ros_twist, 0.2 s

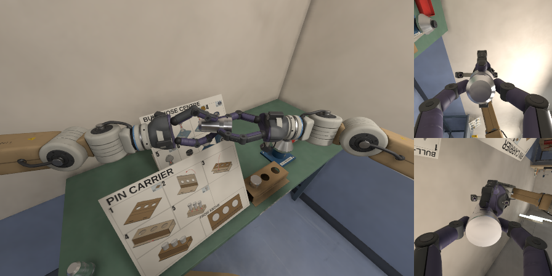R 403 -22 388, 0 100 0, -100 0 0, 32, tips 0 -24 146, 0 24 146. L 400 5 389, 31 -95 0, 0 0 100, 28, tips 0 21 145, 0 -24 146. Base. Head 3 41. Camera 102 4 611, 75 4 -66, 5 -100 0

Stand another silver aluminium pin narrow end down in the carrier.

right_twist: {linear: {x: 0.000, y: 0.000, z: 0.000}, angular: {x: 0.00, y: 0.00, z: 0.00}}
right_gripper: {position: 0.016}
right_thumb: {thumb_x: 0.000, thumb_y: 0.021, thumb_z: -0.014}
right_index: {index_x: 0.000, index_y: -0.022, index_z: -0.016}
left_twist: {linear: {x: 0.000, y: 0.000, z: 0.000}, angular: {x: 0.00, y: 0.00, z: 0.00}}
left_gripper: {position: 0.014}
left_thumb: {thumb_x: 0.000, thumb_y: 0.062, thumb_z: 0.038}
left_index: {index_x: 0.000, index_y: -0.085, index_z: 0.060}
cmd_vel: {linear: {x: 0.000, y: 0.000}, angular: {z: 0.00}}
head: {pan: 0.00, tilt: 0.00}
